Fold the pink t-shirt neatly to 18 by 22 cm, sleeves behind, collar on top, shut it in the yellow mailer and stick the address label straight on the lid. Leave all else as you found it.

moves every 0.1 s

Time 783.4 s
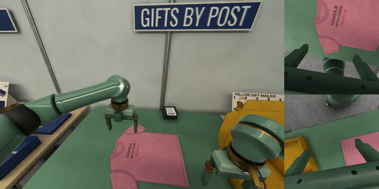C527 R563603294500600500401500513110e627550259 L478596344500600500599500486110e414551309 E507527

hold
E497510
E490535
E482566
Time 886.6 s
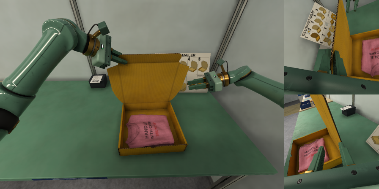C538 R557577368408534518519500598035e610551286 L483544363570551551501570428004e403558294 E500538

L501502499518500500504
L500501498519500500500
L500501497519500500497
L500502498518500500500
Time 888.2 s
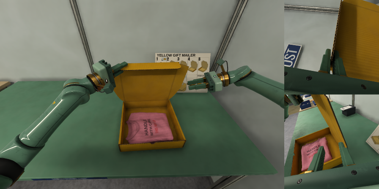C538 R557577368408535518519500598035e610551286 L483547362569483570500597524007e401590276 E500538

L500504501516500501500
L500503501509500501500
hold
L500501501500500500500
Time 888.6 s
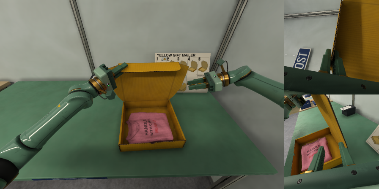C538 R557577368408534518519500598035e610551286 L483548362569473567499593538007e399589275 E500538

hold
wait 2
L500501499 B501499500
L499501497 B503499500
L499501494 B506499500
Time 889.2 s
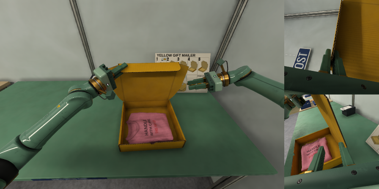C538 R557577368408534518519500598035e610551286 L483548362569473567499593538006e399589275 E500538

L499501491 B509498500
L498501489 B511498500
L499501488 B513498500
L498501486 B514498500
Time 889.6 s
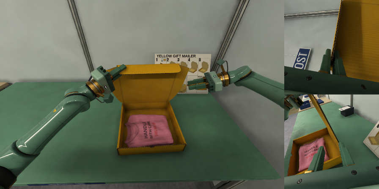C538 R557577368408534518519500598035e610551286 L482548357569473567499593538006e399592272 E500538

L498501486 B514497500
L498501486 B514497500
L499501487 B513498500
L499501489 B511498500
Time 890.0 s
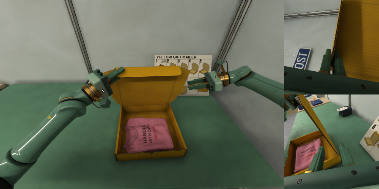C538 R557577368408534518519500598035e610551286 L481548351569473567499593538006e398595267 E500538

L499501491 B509498500
L500500494 B507499500
L500501497
L500501499
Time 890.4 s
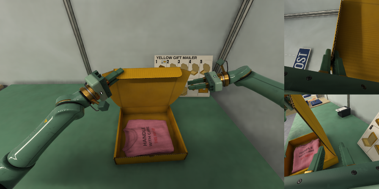C538 R557577368408534518519500598035e610551285 L481548348569473567499593538006e398596265 E500538

hold
hold
hold
R499499497503498500500 L500500500
